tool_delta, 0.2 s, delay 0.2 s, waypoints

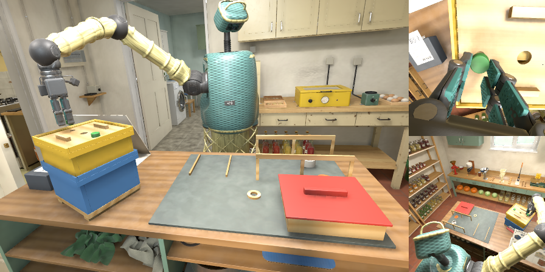R -529 185 799, 0 100 0, 64 0 -77, 26. Base. Camera 497, -2 34 94, 100 7 0

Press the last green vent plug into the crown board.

R501500506500500500491 B500500500
